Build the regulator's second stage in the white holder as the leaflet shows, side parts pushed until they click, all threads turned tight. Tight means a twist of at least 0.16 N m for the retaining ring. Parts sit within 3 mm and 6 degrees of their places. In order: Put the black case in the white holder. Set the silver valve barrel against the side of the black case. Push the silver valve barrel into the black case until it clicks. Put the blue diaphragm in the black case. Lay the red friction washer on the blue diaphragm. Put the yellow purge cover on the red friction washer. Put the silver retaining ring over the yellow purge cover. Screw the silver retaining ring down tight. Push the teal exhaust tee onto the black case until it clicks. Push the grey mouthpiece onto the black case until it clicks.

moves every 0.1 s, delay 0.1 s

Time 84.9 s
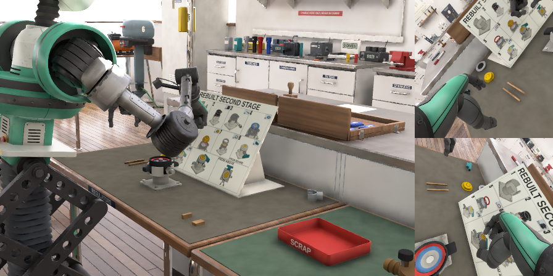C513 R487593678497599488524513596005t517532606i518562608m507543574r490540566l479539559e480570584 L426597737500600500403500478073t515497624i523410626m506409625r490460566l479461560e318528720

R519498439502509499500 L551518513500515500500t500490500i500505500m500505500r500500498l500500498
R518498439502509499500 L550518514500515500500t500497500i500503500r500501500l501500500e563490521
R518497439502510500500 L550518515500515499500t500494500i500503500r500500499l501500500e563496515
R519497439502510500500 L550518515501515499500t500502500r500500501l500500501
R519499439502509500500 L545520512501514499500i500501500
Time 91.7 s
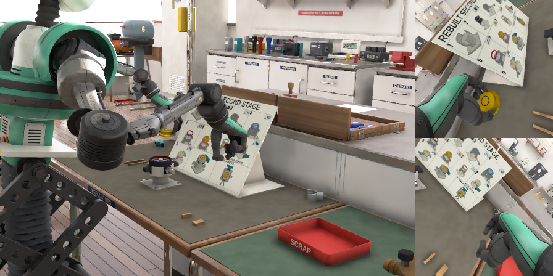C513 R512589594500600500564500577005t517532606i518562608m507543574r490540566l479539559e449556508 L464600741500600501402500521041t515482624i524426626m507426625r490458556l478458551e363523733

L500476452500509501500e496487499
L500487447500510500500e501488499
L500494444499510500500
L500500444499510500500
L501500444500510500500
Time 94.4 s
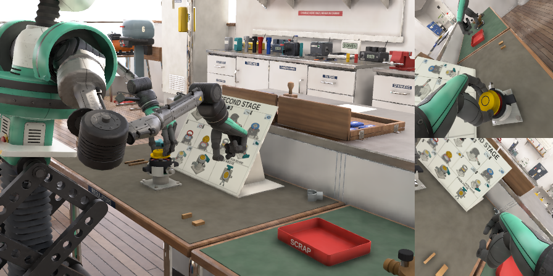C513 R512589594500600500564500577005t517532606i518562608m507543574r490540566l479539559e449556508 L463602663501600500424500565041t516482624i524426626m507426625r490457556l478458551e386517729

L500508500
L500509500
L500507500
L500504500
hold
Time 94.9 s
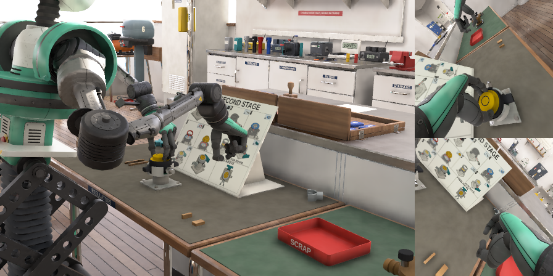C513 R512589594500600500564500577005t517532606i518562608m507543574r490540566l479539559e449556508 L463606663501600500424500565041t516482624i524426626m507426625r490457556l478458551e387519728

hold
Lt500491499i500505499m500504499
Lt500499500i500500501m500501500
Lt500501500i500499500m500499500
Lt500502500i500498500m500498500
Lt500502500i500498500m500498500
Lt500503500i500497500m500497500
Lt500507500i499492500m500494500r500502503l500501503
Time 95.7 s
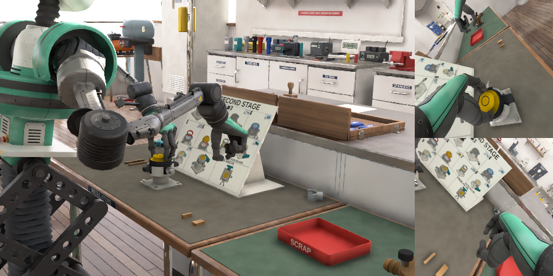C513 R512589594500600500564500577005t517532606i518562608m507543574r490540566l479539559e449556508 L463606663501600500424500564045t516484624i524424626m507424626r490457556l478458551e388519728

Li499491499r500503504
Lt500502500i499491499m500495500r500502506l501502506
L500501500i500492499m500496500l500501503
L500498500i500499500l500500503
L500493500i501503501r500500502l500500502
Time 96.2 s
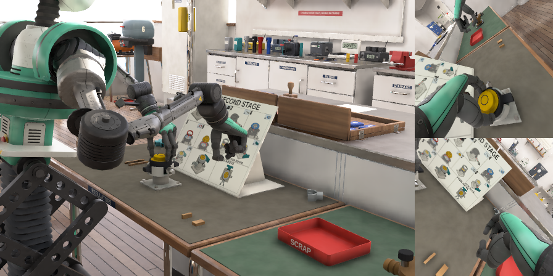C513 R512589594500600500564500577005t517532606i518562608m507543574r490540566l479539559e449556508 L463606663501600500424500565058t516490624i523414625m507418625r490460562l478460556e387519728

L500486500r500500502
L500478500m500501500r500500502
L500478500i500501500m500502500r500500502l500500501
L499484500
L499492499
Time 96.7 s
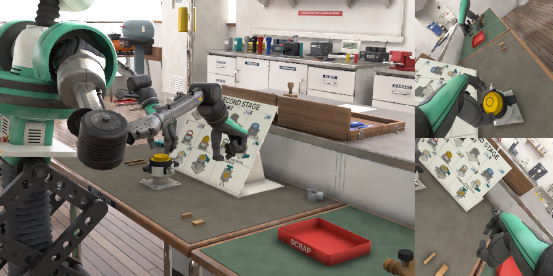C513 R512589594500600500564500577005t517532606i518562608m507543574r490540566l479539559e449556508 L463599663501600500424500564057t516489624i524417626m507417625r490460565l478460558e385516729

Ll501501501
hold
hold
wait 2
L501495505500499500500t499506500i500494500m500494500e499494499
L503488511500497500500t499511500i500488500m500488500
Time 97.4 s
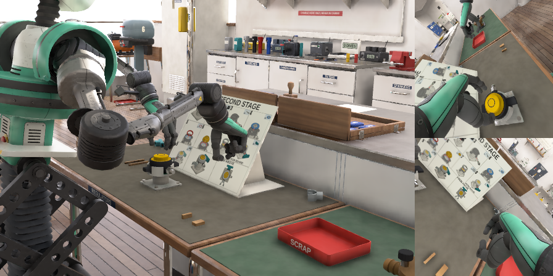C513 R512589594500600500564500577005t517532606i518562608m507543574r490540566l479539559e449556508 L463597663501600500424500564057t515489624i524417626m507417625r490460566l479461560e385515729

L505476525500494500500t500516500i500484500m500484500
L505470539500492500500t500513500i500488500m500488500
L503472552500491500500
L499481560500490500500
L496490564500490500500e464504506
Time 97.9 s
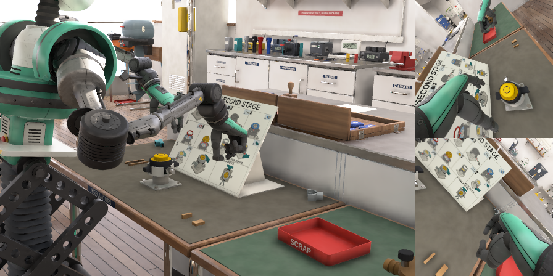C513 R512589594500600500564500577005t517532606i518562608m507543574r490540566l479539559e449556508 L465585680501600501416500555093t515507624i524399626m507400626r490460566l479461560e375512731

L494495565500490500500e468506504
L494498565500490500500e475506502
L495499564500490501500
L497499564500489501500
L500500564500489500500
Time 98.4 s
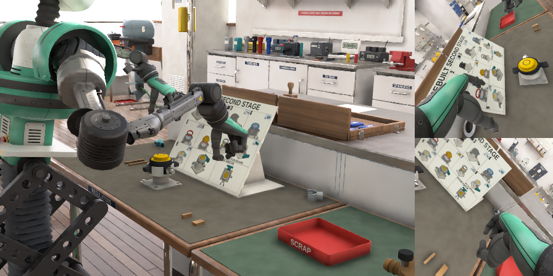C513 R512589594500600500564500577005t517532606i518562608m507543574r490540566l479539559e449556508 L463583713500600500408500540093t515507624i524399626m507400626r490460566l479461560e360515733

L506500564500487500500
L513500562500486500500e513499500
L523500557500485500500
L531502552501484500500
L536513545501483500500
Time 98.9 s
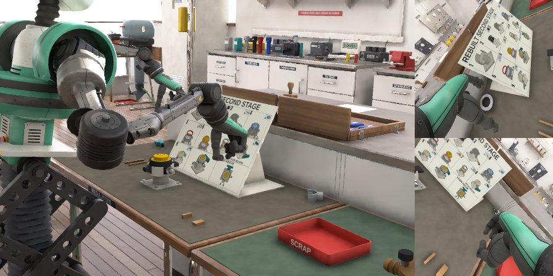C513 R512589594500600500564500577005t517532606i518562608m507543574r490540566l479539559e449556508 L469583743500600499401501517093t515508624i524399626m507400626r490460566l479461560e363517733

L538526537501484500500
L535542525501487500500
L530552514501490500500e543526488
L524556506501493500500e536529485
L519552502501495499500e531531485
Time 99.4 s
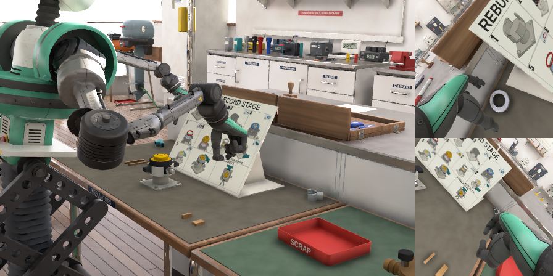C513 R512589594500600500564500577005t517532606i518562608m507543574r490540566l479539559e449556508 L485601758499600499400499495093t515507624i524399626m507400626r490460566l479461560e385525729

L512538500501497499500
L505523499
L502508499
hold
hold
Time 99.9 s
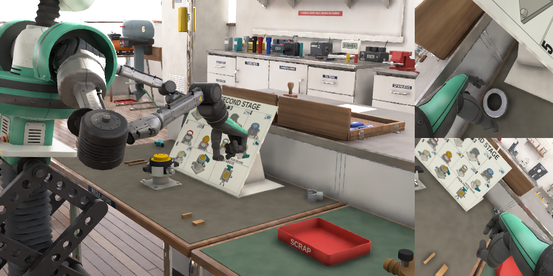C513 R512589594500600500564500577005t517532606i518562608m507543574r490540566l479539559e449556508 L489615758500600500400500491093t515507624i524399626m507400626r490460566l479461560e394536725

hold
hold
L501504498
L503509497
L503517497
L502521499
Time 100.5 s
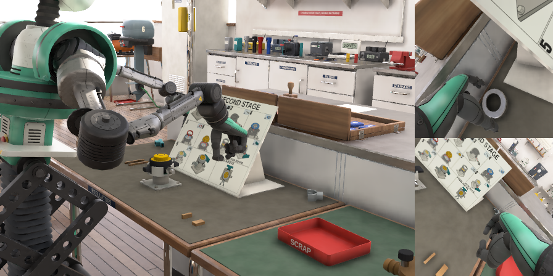C513 R512589594500600500564500577005t517532606i518562608m507543574r490540566l479539559e449556508 L490616757500600500400500491093t515507624i524399626m507400626r490460566l479461560e395537724

L500523500
L500520500
L499514500
L500508500
hold
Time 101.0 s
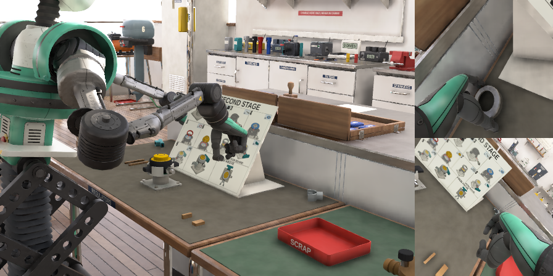C513 R512589594500600500564500577005t517532606i518562608m507543574r490540566l479539559e449556508 L490626757500600500400500491093t515507624i524399626m507400626r490460566l479461560e398544720

hold
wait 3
Lt500496500i500504500m500504500
hold
Lt500496500m500505500
Lt500496500i500503500m500505500
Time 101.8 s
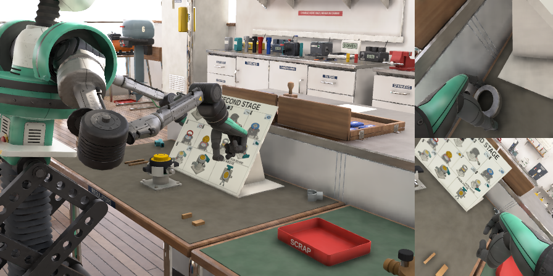C513 R512589594500600500564500577005t517532606i518562608m507543574r490540566l479539559e449556508 L490627757500600500400500491086t515504625i524403626m507403625r490460566l479461560e399545719

Lt500496500m500505500
Lt500496500i500503500m500505500
Lt500501500i500503500m499500500
Lm500499500
Li500503500
hold
Li500499500
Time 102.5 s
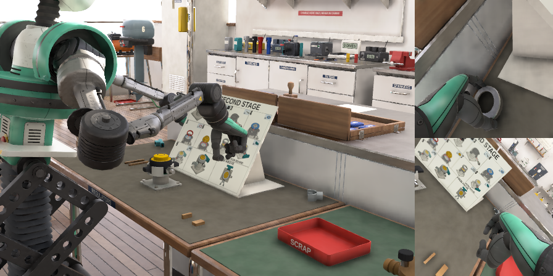C513 R512589594500600500564500577005t517532606i518562608m507543574r490540566l479539559e449556508 L490627757500600500400500491080t515502624i524409626m506406626r490460566l479461560e399545719

Lt500492501i500501500m500504500r500500499l500500499
Lt501484501i499505500m500508499r500500497l500500497
Lt501479500i499509500m500510499l501500497
Li499509500r500500497
Lt500480500i499511500m500511499r500500497l501499498
Ll500500498
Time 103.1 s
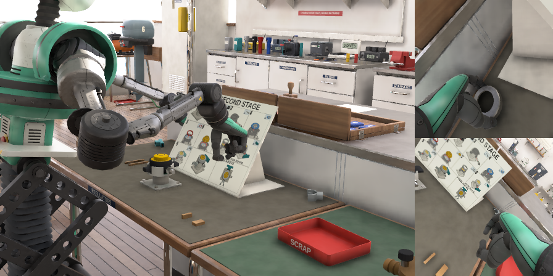C513 R512589594500600500564500577005t517532606i518562608m507543574r490540566l479539559e449556508 L490627757500600500400500491075t515499625i524409625m506408625r490460562l479461556e399545719

Lr500500497l500500498
Lr500500497l500500498
hold
L500495500r500499498l500499498
L500488500
L498472500500499500500
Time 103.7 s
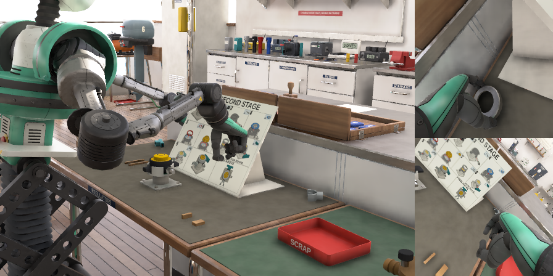C513 R512589594500600500564500577005t517532606i518562608m507543574r490540566l479539559e449556508 L490626757500600500400500491075t515499625i524409625m506408625r491460558l479460552e399544720

L494458499500498500500r499499499l500499499e481463519
L488447499500496500500e474452521
L482447497500494500500e470450518
L475451491499491501500r500499499l500499499e465455516
L470458484499488501500e458463513
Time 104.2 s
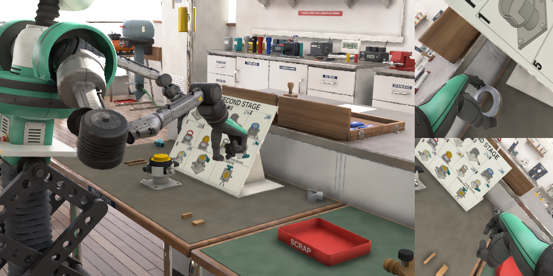C513 R512589594500600500564500577005t517532606i518562608m507543574r490540566l479539559e449556508 L485604756501600501401501485075t515499625i524409625m506408625r490459557l478459551e388527728

L467470475499485501500e454476510
L467480467500483500500e456487507
L469490460500482500500e463500505
L472496456500482501500
L479500453500482501500
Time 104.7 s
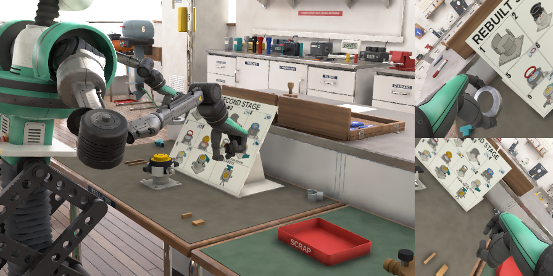C513 R512589594500600500564500577005t517532606i518562608m507543574r490540566l479539559e449556508 L469593741500600500409501459075t515499625i524409625m506408625r490458556l478458551e367516733

L486499449500484500500
L492500446500485500500
L496500445500487501500
L501499444500488501500e533496496
L503500444500489501500e540495493
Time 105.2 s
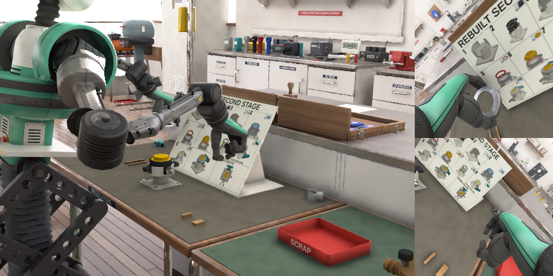C513 R512589594500600500564500577005t517532606i518562608m507543574r490540566l479539559e449556508 L463593716500600500422500437075t515499625i524409625m506408625r490458556l478458551e367517733

L505500444500489500500e545497490
L505501444500489500500e547500487
L505501444500489500500e549503483
L505500444499489500500e550504478
L503502444499489500500e550507473
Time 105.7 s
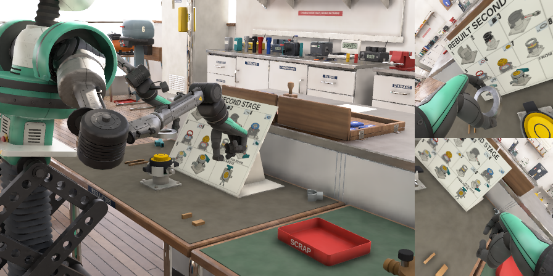C513 R512589594500600500564500577005t517532606i518562608m507543574r490540566l479539559e449556508 L465593688500600501436501423075t515499625i524409625m506408625r490458556l478458551e389516727

L500506445500489501500e549505469
L497511452500489500500e542506469
L493517462500490500500e533512473
L494516478
L497513492499498501500
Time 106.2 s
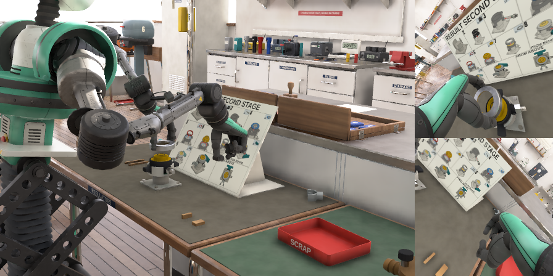C513 R512590594500600500564500577005t517532606i518562608m507543574r490540566l479539559e449556508 L464598664500600501451501413075t515499625i524409625m506408625r490458556l478458551e411520713

L500507500
hold
hold
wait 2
L500500499500500499500
L499501498
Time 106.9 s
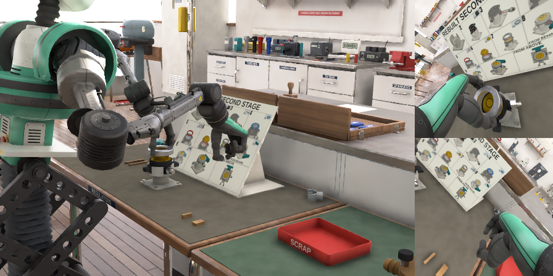C513 R512589594500600500564500577005t517532606i518562608m507543574r490540566l479539559e449556508 L464601663499600500451500413075t515499625i524409625m506408625r490458556l478458551e413523712

L499504498
L500506499
L500508500
L500509500
L500510500
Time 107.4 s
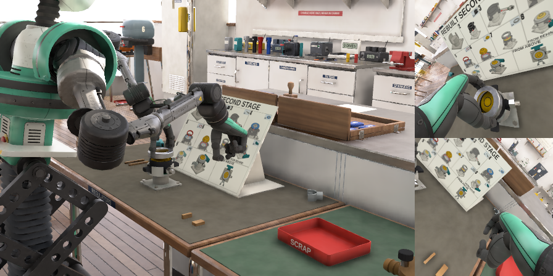C513 R512589594500600500564500577005t517532606i518562608m507543574r490540566l479539559e449556508 L464603663500600500451500413075t515499625i524409625m506408625r490458556l478458551e414524711

L500509500
L500507500
L500504500
hold
hold
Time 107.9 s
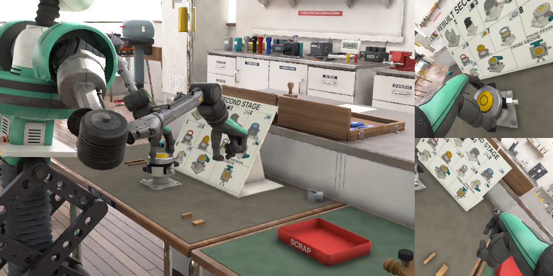C513 R512589594500600500564500577005t517532606i518562608m507543574r490540566l479539559e449556508 L464607663500600500451500413075t515499625i524409625m506408625r490458556l478458551e414526711

Le499506500
Le493523504
L499501500501500500500e488537506
Le485544505
Le484543503
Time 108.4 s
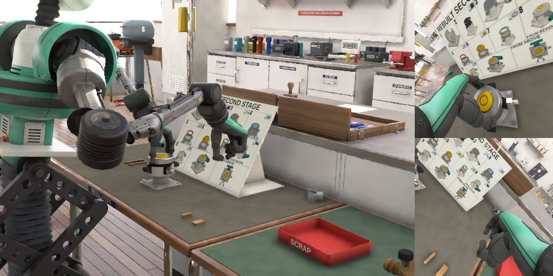C513 R512589594500600500564500577005t517532606i518562608m507543574r490540566l479539559e449556508 L464607663500600500452500413075t515499625i524409625m506408625r490458556l478458551e412534712

Le483543500
L499501501e483542497
Le483540494
Le483539491
L499501501501504500500e484527495
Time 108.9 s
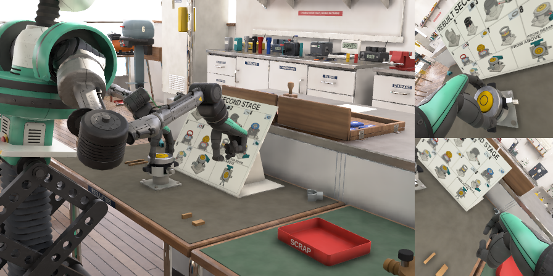C513 R512589594500600500564500577005t517532606i518562608m507543574r490540566l479539559e449556508 L464607663500600500451500413075t515499625i524409625m506409625r490458556l478458551e404554712

L499502501501516500500e486506507
L500502501501531500500
L500502501500545500500
L500501501500555500500
L500501501500559500500
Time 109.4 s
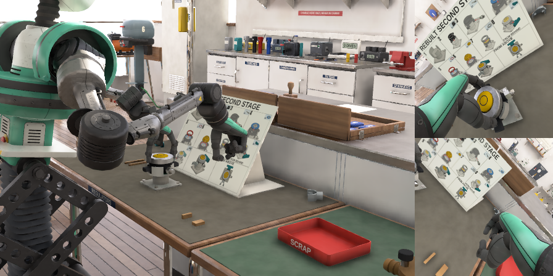C513 R512589594500600500564500577005t517532606i518562608m507543574r490540566l479539559e449556508 L464607663500600500418500443075t515499625i524410625m506409625r490458556l478458551e395556717

L500502501500560500500
L500502501500559501500t499480500i500509501m499509500r500499500e473469520
L500502501500556500500e487465514
L501501501499549500500e501459509
L501501501499542500500e512457504
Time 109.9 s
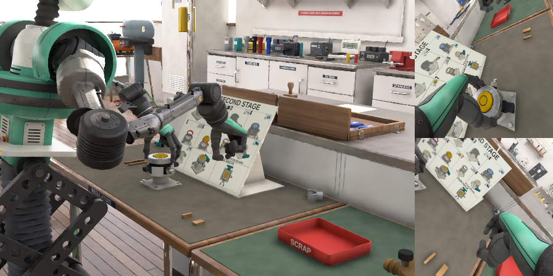C513 R512589594500600500564500577005t517532606i518562608m507543574r490540566l479539559e449556508 L463607662500600501407499537075t515499625i524410626m506409625r490457556l478458551e381542728

L501501502500538500500
L502501502500537500500
L502501502500538500500
L501501501500539501500t497480500m500510500e513520493
L501501501500546501500
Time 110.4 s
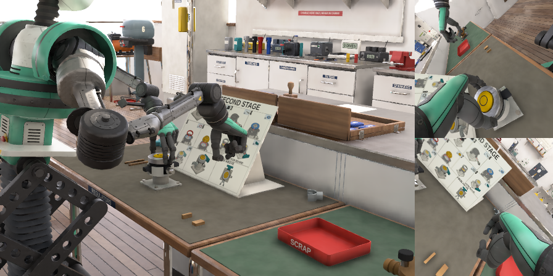C513 R512589594500600500564500577005t517532606i518562608m507543574r490540566l479539559e449556508 L463607663501600501449499586075t516499625i525409626m506409625r490457556l478458551e386531729

L501501501500554501500
L502501501500559501500e541511476
L502501500500560501500
L502501500500560500500e547500467
L502501500500560500500
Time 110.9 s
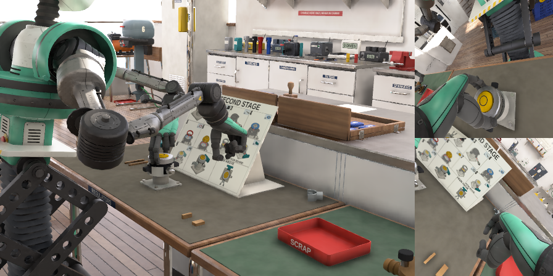C513 R512589594500600500564500577005t517532606i518562608m507543574r490540566l479539559e449556508 L463607663500600500538499593075t516499625i525409626m506409625r490457556l478458551e401539720

L502500499501560500500e541493463
L502500499501559500500e538489463
L502500499501552500500
L501500499501542500500
L501501499501526500500t496481500i499511500m500511499
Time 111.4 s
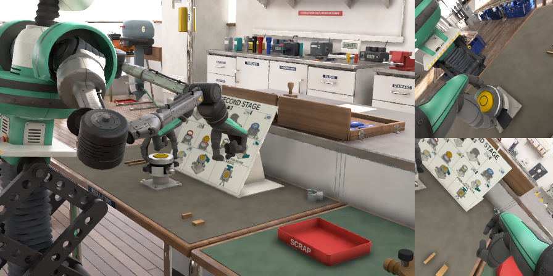C513 R512589594500600500564500577005t517532606i518562608m507543574r490540566l479539559e449556508 L463607663501600500597500523075t516499625i525409626m506408626r490457556l478458551e418536704

hold
hold
hold
L501500499500499500500t499490501i499506501m500506500
L501499500500496500500t500499500i500501500m500501500
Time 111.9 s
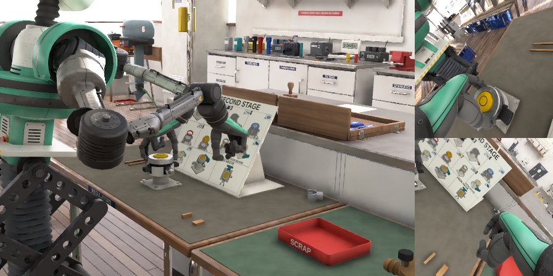C513 R512589594500600500564500577005t517532606i518562608m507543574r490540566l479539559e449556508 L463607663500600500600500508075t513499625i525409626m506408625r490457556l478458551e421536701

L501499500500488500500t500501500i500499500m500499500e497498505
L501499500500477499500t501501500i500498500m500499500
L501499500500461499500t500502500i500498500m500498500
L501499500500448499500t500503500i500498500m500498500e475505528
L500500501500442500500t500505500i499494500m499494500r500501502l500501501
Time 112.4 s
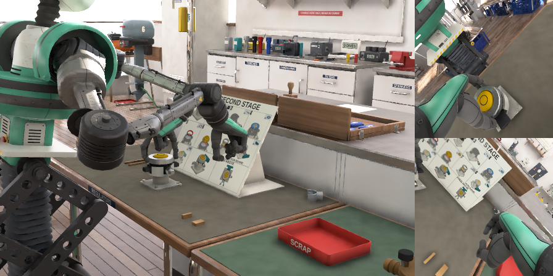C513 R512589594500600500564500577005t517532606i518562608m507543574r490540566l479539559e449556508 L464607663501600501589499546081t514501625i525405626m507404625r490457556l478458551e418536705

L500500501500441500500t501504500i498493500r500500504l501502505e462502535
L500500501499441499500t501503500i499496500r500501504l500502504
L500499500499440499500i499500500m500499500r500503504l501502504e455496533
L499500500499440499500r500502504l501502503
L499500500500442499500r500502503l501501503e461486523
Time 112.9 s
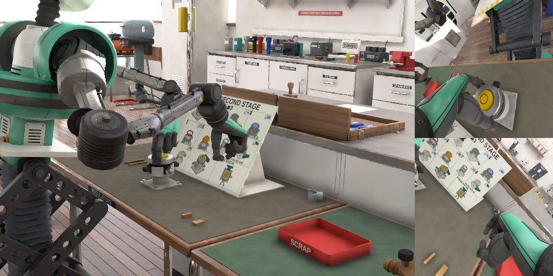C513 R512589594500600500564500577005t517532606i518562608m507543574r490540566l479539559e449556508 L464607663500600501508499600092t514507625i524399626m506399625r490460561l479461556e399537721

L499500500500450499500r500500502e472479516
L500499499499458499500r500500502
L500499500499463499500l500500501e490475506
L500500499500465499500r500500502l500500501
L499499499500467499500e498485501
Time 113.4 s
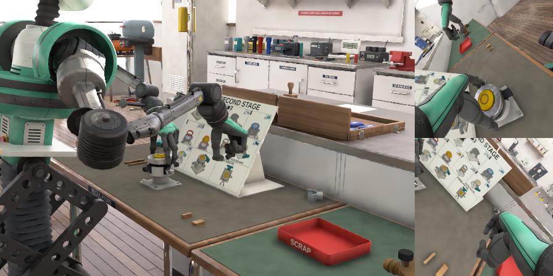C513 R512590594500600500564500577005t517532606i518562608m507543574r490540566l479539559e449556508 L464607663500600501435499576092t515507625i524399626m506399625r490460565l479462558e387528729

L499499499500467500500l500499501
L500500500500466500500
L500501501500458500500
L501500501500449499500
L501499501500443498500e518533488
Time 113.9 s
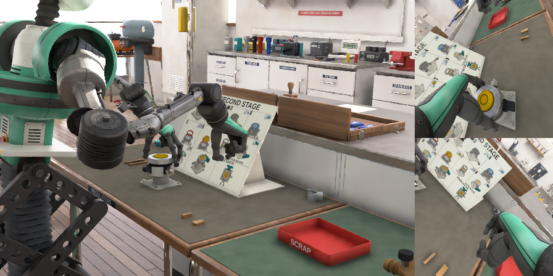C513 R512589594500600500564500577005t517532606i518562608m507543574r490540566l479539559e449556508 L463607663499600501403499523092t515507625i524399626m506399625r490460566l479461560e385530729

L501499500500440498500
L500500499501440499500e539528474
L500500499501441500500
L500500499501448500500e535524468
L499500500501458501500
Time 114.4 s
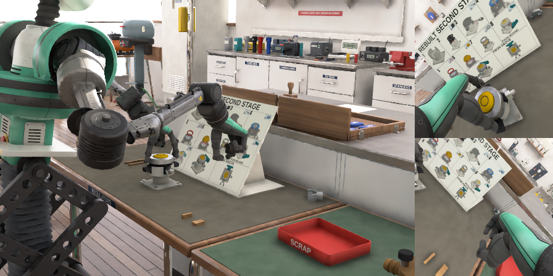C513 R512589594500600500564500577005t517532606i518562608m507543574r490540566l479539559e449556508 L464607663501600500428501431092t515507625i524399626m506399625r490460566l479461560e398545720

L499500500501475501500
hold
L499500500500498500500
hold
hold
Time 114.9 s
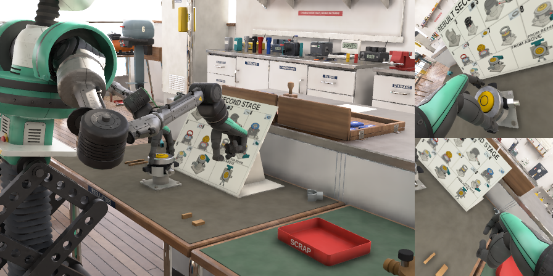C513 R512589594500600500564500577005t517532606i518562608m507543574r490540566l479539559e449556508 L464607663501600500452501412092t515507625i524399626m506399625r490460566l479461560e405551712

Lt500496500i500504500m500505500
L500500500500502500500
L500500500500503500500i500503500m500505500
L500500500500505500500t500497500i500503500m500505500
L500500500500514500500t500496500i500503500m500505500
L500500501500525500500i500503500m500505500e488485516
